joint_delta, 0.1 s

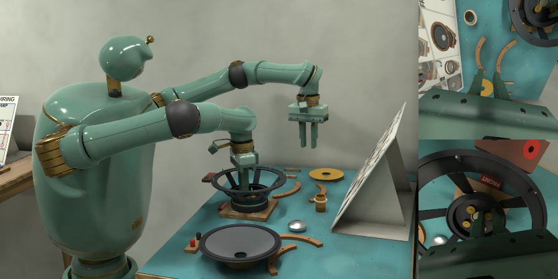R joints 121 -14 -108 76 -94 87 24, 457 136 58, 0 0 -100, -58 81 0, 16. L joints 128 38 -108 73 144 -112 -32, 621 284 165, 0 0 -100, -98 18 0, 22. Torso joints 190. Base. Camera 939 -1210 616, -38 88 -27, 92 38 -7

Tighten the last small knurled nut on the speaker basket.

R496499502495493507799484 L500499500499500500500500 B500500500
